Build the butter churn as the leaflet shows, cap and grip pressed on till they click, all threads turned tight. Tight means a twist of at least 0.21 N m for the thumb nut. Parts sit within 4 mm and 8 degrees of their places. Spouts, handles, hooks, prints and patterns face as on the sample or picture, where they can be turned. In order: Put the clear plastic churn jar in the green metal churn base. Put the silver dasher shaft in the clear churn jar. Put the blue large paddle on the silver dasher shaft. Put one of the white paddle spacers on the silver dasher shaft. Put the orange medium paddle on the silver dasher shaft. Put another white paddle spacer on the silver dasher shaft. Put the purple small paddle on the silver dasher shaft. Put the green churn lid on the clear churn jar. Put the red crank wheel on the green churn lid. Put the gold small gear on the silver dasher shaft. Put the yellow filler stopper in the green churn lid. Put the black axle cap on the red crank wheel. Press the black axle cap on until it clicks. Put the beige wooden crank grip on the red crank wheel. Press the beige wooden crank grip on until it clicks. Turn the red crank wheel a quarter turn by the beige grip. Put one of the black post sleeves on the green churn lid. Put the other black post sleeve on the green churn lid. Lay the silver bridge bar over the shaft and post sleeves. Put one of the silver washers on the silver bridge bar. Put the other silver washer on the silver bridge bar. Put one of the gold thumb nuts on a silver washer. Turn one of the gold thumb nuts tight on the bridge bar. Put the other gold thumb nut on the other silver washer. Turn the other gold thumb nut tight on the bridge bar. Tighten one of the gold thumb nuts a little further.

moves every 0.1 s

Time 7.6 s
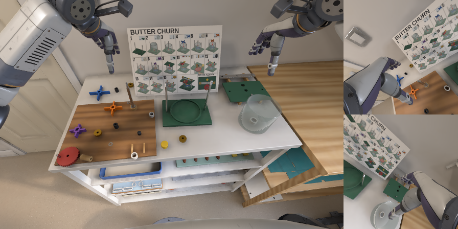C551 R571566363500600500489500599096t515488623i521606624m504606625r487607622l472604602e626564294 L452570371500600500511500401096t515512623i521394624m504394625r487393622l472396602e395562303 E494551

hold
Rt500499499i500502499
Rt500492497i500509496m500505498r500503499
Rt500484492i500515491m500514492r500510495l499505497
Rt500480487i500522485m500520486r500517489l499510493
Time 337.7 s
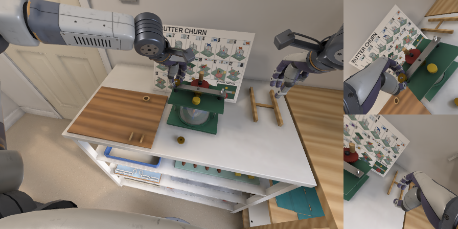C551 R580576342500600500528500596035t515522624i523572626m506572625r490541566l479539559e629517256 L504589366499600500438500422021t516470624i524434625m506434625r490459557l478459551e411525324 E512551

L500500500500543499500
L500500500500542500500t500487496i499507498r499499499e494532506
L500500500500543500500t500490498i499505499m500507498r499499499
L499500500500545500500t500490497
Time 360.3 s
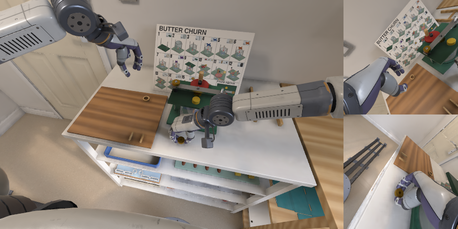C551 R510630329500600500405500531021t515528624i524565625m506565625r491540559l479540554e602544300 L467576366500600500449500414031t515476624i524431625m506430626r490460566l479461559e382543306 E512551

hold
hold
Rr499501498l500501499
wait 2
R500495500
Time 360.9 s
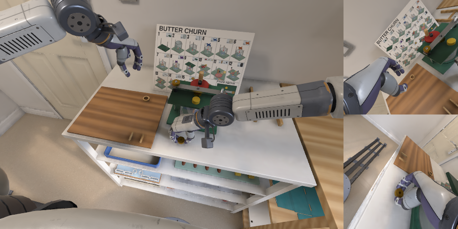C551 R510630329500600500405500531021t515528624i524565625m506565625r490542556l479541551e602544300 L467576366500600500449500414031t515476624i524431625m506430626r490460566l479461559e382543306 E512551

R500488500r500501499l500501499
R500475501500499500500e505485495
R502464502500498500500e508482492
R506452505500495500500e512481488
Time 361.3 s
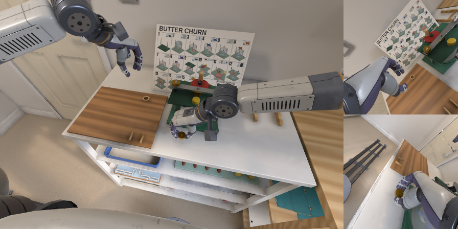C551 R510619330500600500404500529021t515528624i524565625m506565625r490543556l478542551e604539299 L467576366500600500449500414031t515476624i524431625m506430626r490460566l479461559e382543306 E512551

R511444509500492500500e517486485
R518441514500488500500e518494485
R524443518500484500500e516502488
R530449522499478500500e509506494
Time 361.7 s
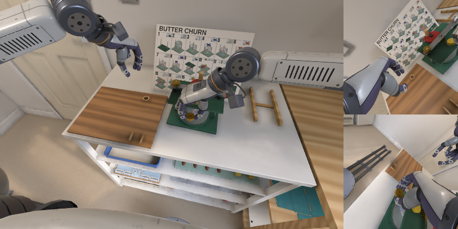C551 R518597335500600500401500512021t515528624i524565625m506565625r490543556l478542551e610536293 L467576366500600500449500414031t515476624i524431625m506430626r490460566l479461559e382543307 E512551

R534454526499474500500e502507500 L500500500
R539463530499471500500e493506507
R543470533500469500500e486506513
R543480533500469500500e479506518
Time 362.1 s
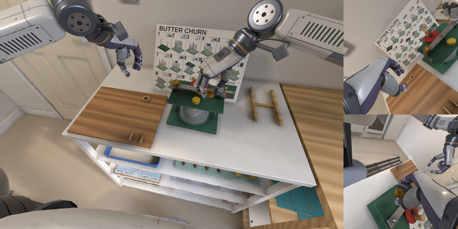C551 R533582347499600500404499472021t515528624i524565625m506565625r490543556l478542551e609539295 L467576366500600500449500414031t515476624i524431625m506430626r490460566l479461559e382543306 E512551

R540490531500471500500e475503519
R531500524500477499500t502514497e476502517
R521506517500484498500e481504513
R511507508500492498500
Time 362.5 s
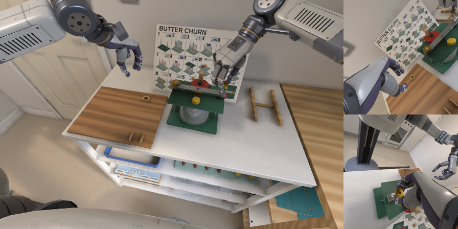C551 R544581355499600500415499448021t515528624i524565625m506565625r490543556l478542551e601540301 L467576366500600500449500414031t515476624i524431625m506430626r490460566l479461559e382543306 E512551

R504504503
hold
hold
hold
R499505501
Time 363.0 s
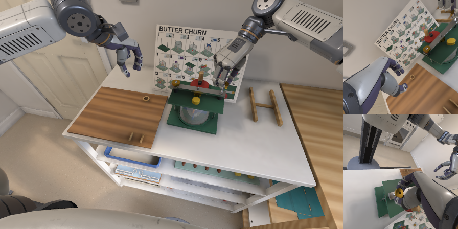C551 R545582356500600500416500446021t515528625i524565625m506565625r490543556l478542551e600541301 L467576366500600500449500414031t515476624i524431625m506430626r490460566l479461559e382543306 E512551

R500509501
R500511500
R500509500
R500505500
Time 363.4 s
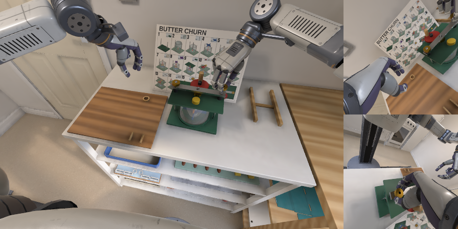C551 R545586356500600500416500446021t515528625i524565625m506564625r490543556l478542551e600543302 L467576366500600500449500414031t515476624i524431625m506430626r490460566l479461559e382543306 E512551

hold
hold
R500504500
R500508500
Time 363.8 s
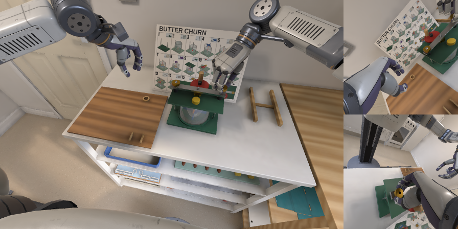C551 R545587356500600500416500446021t516528625i524565625m506564625r490543556l478542551e600543302 L467576366500600500449500414031t515476624i524431625m506430626r490460566l479461559e382543306 E512551

R500508500
hold
hold
R500501500500522500500t502518494i498490497m500493497e518497489
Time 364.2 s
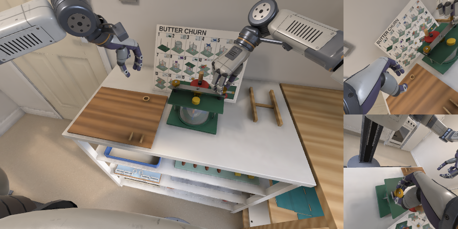C551 R545588356500600500416500446021t516528625i524565625m506564625r490543556l478542551e600544302 L467576366500600500449500414031t515476624i524431625m506430626r490460566l479461559e382543307 E512551

R500501501500543500500
R501501500500557500500t502519494i498490497e543490466
R501501500500558501500i498489497
R500501500500556501500e530476466
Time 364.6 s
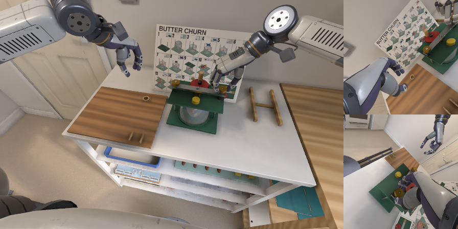C551 R545588356501600500400501509021t516528624i524565625m506564625r490543556l478542551e614540291 L467576366500600500449500414031t515476624i524431625m506430626r490460566l479461559e382543307 E512551

R500501500501553501500
R500500500500548500500e507460478
R499500500500543500500
R499501500500540500500
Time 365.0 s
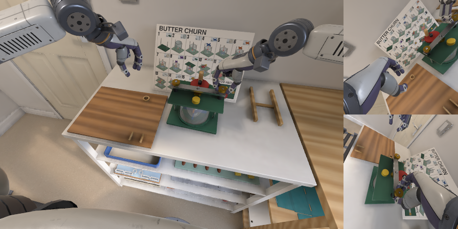C551 R545588356501600500427501568021t515528624i524565625m506564624r490543556l478542551e618526282 L467576366500600500449500414031t515476624i524431625m506430626r490460566l479461559e382543307 E512551

R499501500500539501500
R500501500500538500500e485474501
R499501500500539500500e489493508
R499501500500545500500e487502515
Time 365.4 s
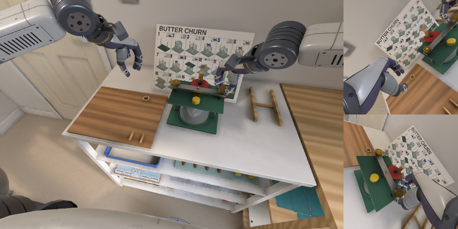C551 R545588356500600500470500595021t515528624i524564625m506564624r490543556l478542551e614517281 L467576366500600500449500414031t515476624i524431625m506430626r490460566l479461559e382543307 E512551

R499501500500553500500
R499501501499557500500
R499501501499558499500e454486529
R499501501500559499500
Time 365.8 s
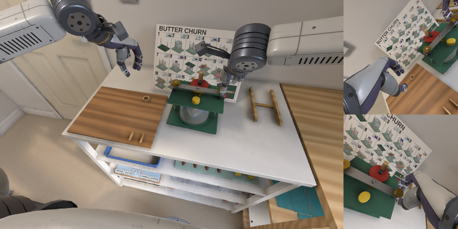C551 R545588356499600500542501591021t515528624i524564625m506564624r490543556l478542551e602514290 L467576366500600500449500414031t515476624i524431625m506430626r490460566l479461559e382543307 E512551

R499501501500558499500e450494527
R499501501499559500500
R499501500499558500500t503516495i498491497m500494498
R499501500499541500500t502507498i499496499m500498499
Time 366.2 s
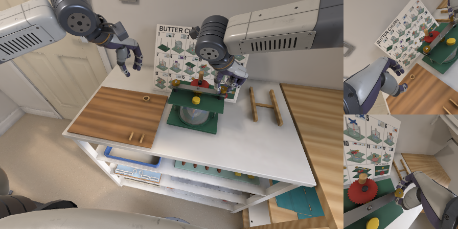C551 R545588356499600501594500535021t514528624i524564625m506564625r490543556l478542551e585514300 L467576366500600500449500414031t515476624i524431625m506430626r490460566l479461559e382543307 E512551

R499501500499520500500t500499500i500501500m500501500
Rt501497500i500503500m500503500
Rt501496500i500505500m500504500
hold
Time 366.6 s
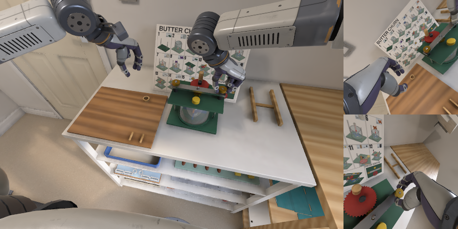C551 R545588356500600501598500518026t514525624i524566625m506566625r490543556l478542551e581515302 L467576366500600500449500414031t515476624i524431625m506430626r490460566l479461559e382543307 E512551

R499500500499500500500r500500501l500500501
Ri500501500r500499504l500499504
R500500500499498500500t501500500m500501500r500497505l501497504
R501500500500481500500r500498506l500499504e510493493
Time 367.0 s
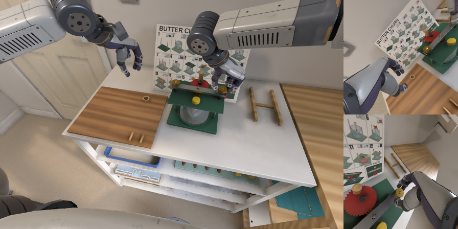C551 R545588356500600500598500519031t514523624i524570625m506569625r490541559l478540554e581515302 L467576366500600500449500414031t515476624i524431625m506430626r490460566l479461559e382543306 E512551

R501500500500459500500r500499503
R501500499500444500500r500500502l500500502e540491477
R501500499500440500500r500500502
R501500499500439500500l501500502e551505472
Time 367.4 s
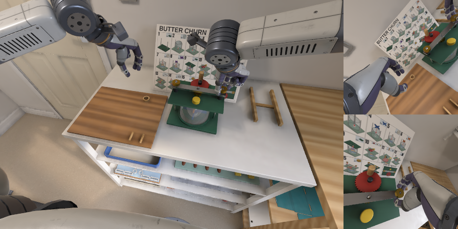C551 R545589356500600499566500575031t515523624i524570625m506570625r490540563l478540556e594513294 L467576366500600500449500414031t515476624i524431625m506430626r490460566l479461559e382543307 E512551

R500500500500439501500r500500502
R500500500500442501500r500500502l500500502e546516472
R501500500501445501500r500500502
R501499500501450501500
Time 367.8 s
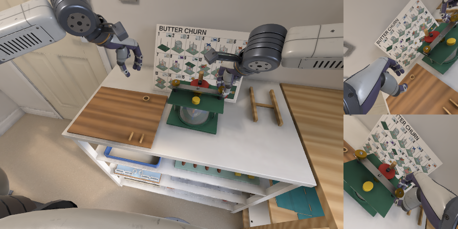C551 R545589356501600499493501600031t515523624i524570625m506570625r490540565l478540559e612518284 L467576366500600500449500414031t515476624i524431625m506430626r490460566l479461559e382543306 E512551

R500499501500455501500l501500501
R500500502500458501500
R500500502500459501500l501499501e514534500
R501500501500458501500e511547506
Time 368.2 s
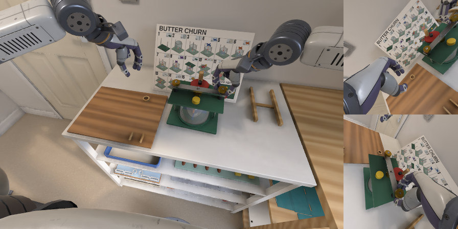C551 R545588356500600500438500579031t515523624i524570625m506570625r490540566l479539560e620529281 L467576366500600500449500414031t515476624i524431625m506430626r490460566l479461559e382543306 E512551

R501500500500457500500e504556513
R501501500500452500500e493554520
R500501501500447500500
R499501501500442500500
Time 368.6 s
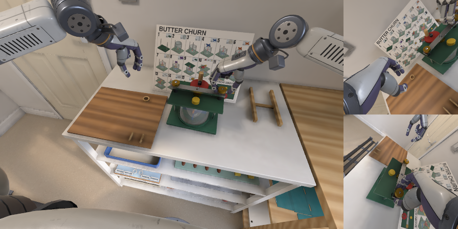C551 R545589356500600499404500526031t515523624i524570625m506570625r490540566l479539560e617549288 L467576366500600500449500414031t515476624i524431625m506430626r490460566l479461559e382543306 E512551

R499500501501440500500
R499500500501438500500t500504500i500495500m500496500e453503537 Le500501500
R500500501500438500500
R500499501500450500500t500504500i500495500
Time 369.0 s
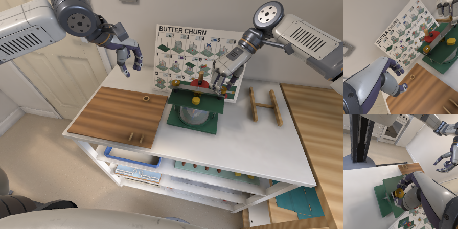C551 R545589356499600500410499457028t515525624i524567625m506568625r490540566l479539560e601551302 L467576366500600500449500414031t515476624i524431625m506430626r490460566l479461559e382543306 E512551

R499499500500473499500t500503501i500499500m500501501
Rt500502499i499498499m500499500
R501500500t500510498i499495499m500496499r500500498l500501498
Rt501516495i499491497m500493497r500500497l501500497
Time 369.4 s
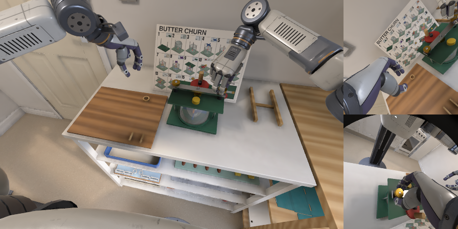C551 R545589356499600500430499429024t515527624i524565625m506566625r490540566l479539560e594551305 L467576366500600500449500414031t515476624i524431625m506430626r490460566l479461559e382543307 E512551

R500500501500504499500t501517495i499491497m500493497
R500500501500523499500t501517495i499490497m500492497r500500497l501500497e521499488
R500500500500545500500r500500497
R501500500500558500500l500500497e550500467
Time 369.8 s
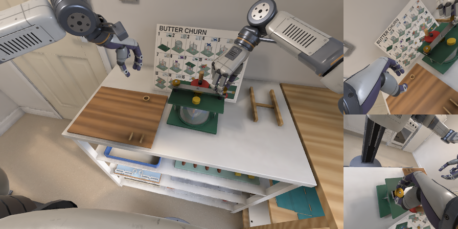C551 R545588356501600500413501451021t515528624i524564625m507565624r490540562l479539556e602550301 L467576366500600500449500414031t515476624i524431625m506430626r490460566l479461559e382543306 E512551

R501500500500561501500r500500497l500500498
R501500500501560500500e542491464
R500500500501559500500t503517495r500501497l500501498e534480466
R500499500501554501500e523462471
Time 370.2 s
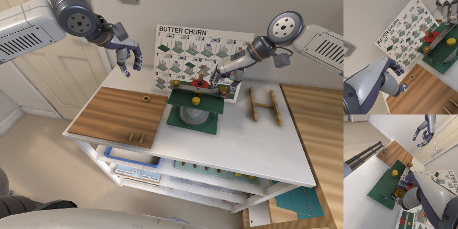C551 R545589356501600499405501530021t515528624i525564625m507565625r490540559l479540553e618548288 L467576366500600500449500414031t515476624i524431625m506430626r490460566l479461559e382543306 E512551

R500499500501548501500t502514496i498492498m499493498l500501498e510449478
R500500500500543500500t502511497i498494498m499494498r499501498
R501500500500542500500l500501499e496462491
R500500500500542501500r500501499e490467497
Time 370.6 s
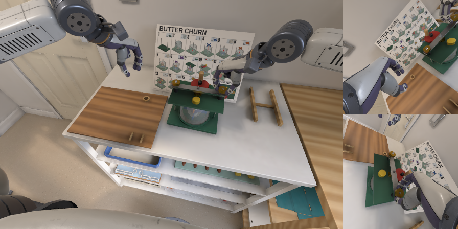C551 R545589356501600500440501580022t515528624i524564625m506565625r490541557l478541551e620530281 L467576366500600500449500414031t515476624i524431625m506430626r490460566l479461559e382543306 E512551

R501500500500544500500r500502499l500501499
R500500500500547500500e477471510
R500500500500550500500t501513497i499492498
R500500500500554500500t501514496i499491498m500493498
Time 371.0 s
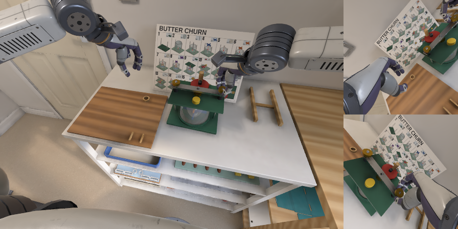C551 R545589356500600500497500600022t516528624i524565625m506565625r490543556l478542551e612519284 L467576366500600500449500414031t515476624i524431625m506430626r490460566l479461559e382543306 E512551

R500500500500558500500e456483527
R500500500500560500500
R500500500500561500500e448492529
R500500500500561500500
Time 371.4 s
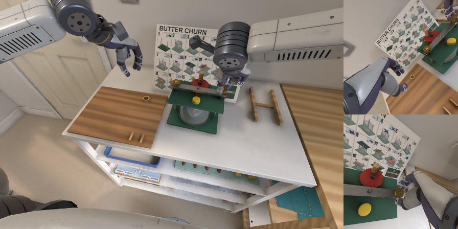C551 R545588356499600500562500578021t516528624i524564625m506565625r490543556l478542551e595514295 L467576366500600500449500414031t515476624i524431625m506430626r490460566l479461559e382543306 E512551

R500500500500561499500t501513497i498493498m500494498e453505525
R499500500499545499500t501506499i499497499m500497499
R499500499499523500500t501500500i500501500m500501500
R500500499t501498500i501503500m500503500
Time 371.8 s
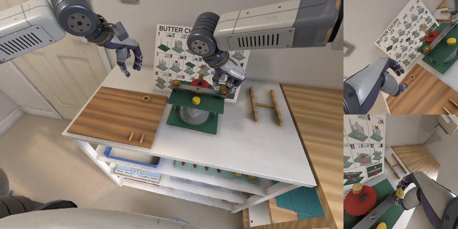C551 R545589356500600500598500518023t515528624i524565625m506566625r490543556l478542551e582516302 L467576366500600500449500414031t515476624i524431625m506430626r490460566l479461559e382543306 E512551

Rt501496500i500503500m500503500
Rt500497500
hold
hold
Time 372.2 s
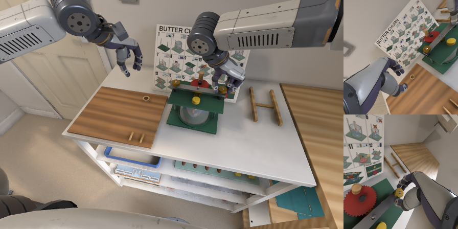C551 R545589356500600500598500518029t516524624i524568625m506569625r490543556l478542551e582516302 L467576366500600500449500414031t515476624i524431625m506430626r490460566l479461559e382543306 E512551

R500500500500499500500i500502500r500498502l500499502
R501500500500483500500m500501500r500499504l500499503
R501500500500461500500r500497505l501498506e525491485
R501500500501445500500t499500500r500499506l500500504
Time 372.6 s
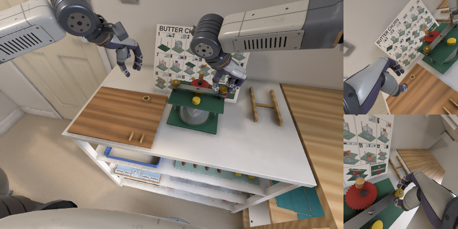C551 R545589356500600499592501540031t516524624i524570625m506570625r490541559l478540554e586515299 L467576366500600500449500414031t515476624i524431625m506430626r490460566l479461559e382543306 E512551

R501499499501440500500l500500502
R501499499500439500500r500500504l500500502e551505472
R501500500500438500500
R500500500500442501500r500500502e545514472
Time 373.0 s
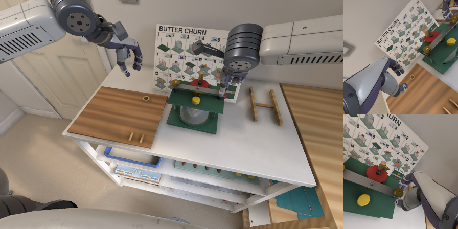C551 R545589356501600499532501595031t515524624i524570625m506570625r490540565l478540557e605516289 L467576366500600500449500414031t515476624i524431625m506430626r490460566l479461559e382543306 E512551

R500500500500446501500l500500502e536514475
R500500500500450501500r500500501e528512479
R501500501501454501500
R501500502501457501500l501499501
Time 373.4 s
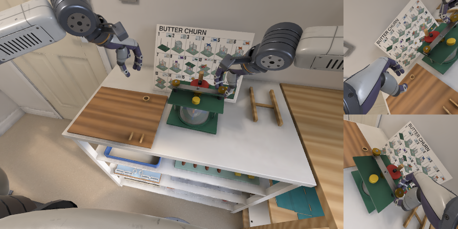C551 R545589355501600500464501593031t515524624i524570625m506570625r490540566l478540559e616522281 L467576366500600500449500414031t515476624i524431625m506430626r490460566l479461559e382543306 E512551

R501500502500458501500e515535500
R500501501500458500500e511548507
R500501500500457500500e505557513
R501501501500452500500e494558520
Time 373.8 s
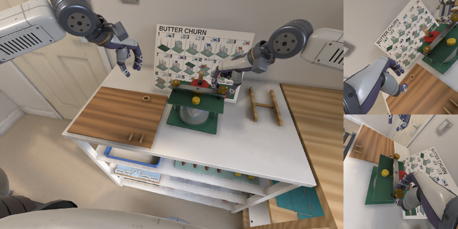C551 R545589356500600500419500559031t515524624i524570625m506570625r490540566l479539560e621539283 L467576366500600500449500414031t515476624i524431625m506430626r490460566l479461559e382543306 E512551

R501500501500446500500
R500501501500441500500
R499499501500439500500
R499500500500438500500t500505500i500495500m500495500
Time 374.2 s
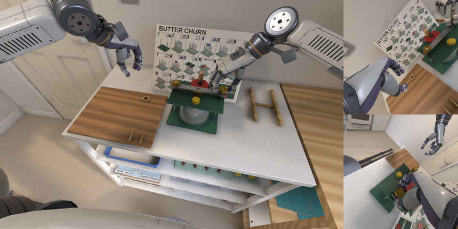C551 R546589356500600500401500487031t515524624i524570625m506570625r490540566l479539560e611551295 L467576366500600500449500414031t515476624i524431625m506430626r490460566l479461559e382543306 E512551

R499500500500438500500
R499500500500451500500i500495500m500495500e455494527 Le500500500
R499499501500474499500t501500500i499499500m500499500
Rt501507498i499496499m500498499r500500499l500500499
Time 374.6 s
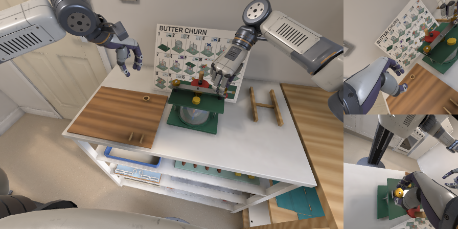C551 R545589356499600499429499430024t515526625i524567626m506566626r490540566l479539560e595551305 L467576366500600500449500414031t515476624i524431625m506430626r490460566l479461559e382543306 E512551

Rt501514496i499493498m500495498r500500497l500500497
Rl501500497
R500499500500503499500t501513497i499492498m500494498r500500497
R501500500500522499500t501514496i498491497m500493497r500500497l501501497
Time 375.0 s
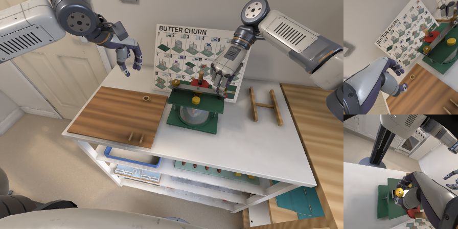C551 R545589356500600499429499429022t515529624i524566626m506566625r490540563l479539557e595550305 L467576366500600500449500414031t515476624i524431625m506430626r490460566l479461559e382543306 E512551

R501500499501544500500t500511497i499493498m500495498
R502500499501559500500t501512497r500500497e552502466
R501499499500562500500t502514496i499492498m500495498r500500497l500500498
R500499499500560501500t504515496i498491498m500493498l500500498e543490462
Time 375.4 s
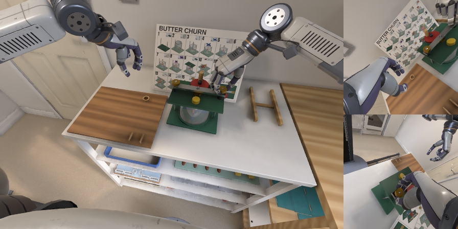C551 R545589356501600500400501491021t513529624i525566625m506566625r490540560l479540554e611551294 L467576366500600500449500414031t515476624i524431625m506430626r490460566l479461559e382543306 E512551

R500499499501559501500t504515495i498490497m500492497r500501498l500500498e536482464
R500499499501554501500t504516495r500501498l500501498
R500499499501549501500e514475481
R499500499500547500500
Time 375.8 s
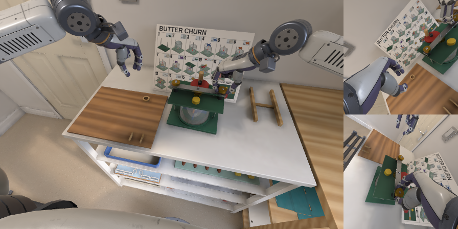C551 R545589356500600500420500561021t514529624i525566625m506565625r491540557l479541552e622544283 L467576366500600500449500414031t515476624i524431625m506430626r490460566l479461559e382543306 E512551

R499499499500546500500r499501499l500501499
R499499499500546500500e493473501
R499499499501547500500
R499499500500550499500t504515495r500502499e479477516
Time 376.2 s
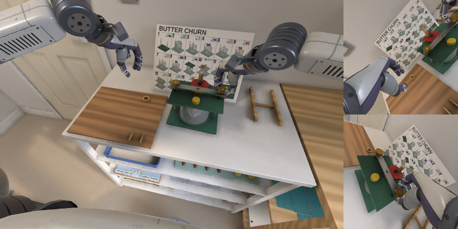C551 R545589355499600499471500596021t514529624i525566625m506565625r490541556l478542551e620534283 L467576366500600500449500414031t515476624i524431625m506430626r490460566l479461559e382543306 E512551

R499500500500553499500
R499499500500557499500e462481529
R499499500500561499500
R499499501500562499500e450488533
